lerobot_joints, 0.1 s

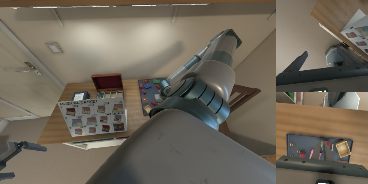R joints 21 93 -81 133 -130 50 101, 189 -474 61, -11 3 -99, 72 69 -6, 14. L joints 114 -23 147 115 85 40 103, 529 288 190, 0 0 -100, 0 -100 0, 128. Torso joints 852. Base. Head -50 52. Camera 102 -61 770, 39 -47 -79, -77 -64 0
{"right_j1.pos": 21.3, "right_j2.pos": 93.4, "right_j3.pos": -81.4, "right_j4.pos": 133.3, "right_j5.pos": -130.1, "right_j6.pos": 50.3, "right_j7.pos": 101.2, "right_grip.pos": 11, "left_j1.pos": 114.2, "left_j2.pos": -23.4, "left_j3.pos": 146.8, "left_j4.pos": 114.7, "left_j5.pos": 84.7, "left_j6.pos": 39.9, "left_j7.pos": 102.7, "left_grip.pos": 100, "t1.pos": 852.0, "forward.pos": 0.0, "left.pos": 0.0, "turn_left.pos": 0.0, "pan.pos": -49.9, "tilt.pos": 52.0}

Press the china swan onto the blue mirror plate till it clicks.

{"right_j1.pos": 26.3, "right_j2.pos": 89.0, "right_j3.pos": -74.5, "right_j4.pos": 133.7, "right_j5.pos": -122.8, "right_j6.pos": 61.4, "right_j7.pos": 88.6, "right_grip.pos": 0, "left_j1.pos": 114.1, "left_j2.pos": -23.4, "left_j3.pos": 146.7, "left_j4.pos": 114.5, "left_j5.pos": 84.5, "left_j6.pos": 39.9, "left_j7.pos": 103.0, "left_grip.pos": 100, "t1.pos": 851.8, "forward.pos": 0.0, "left.pos": -0.2, "turn_left.pos": 0.0, "pan.pos": -49.9, "tilt.pos": 52.0}
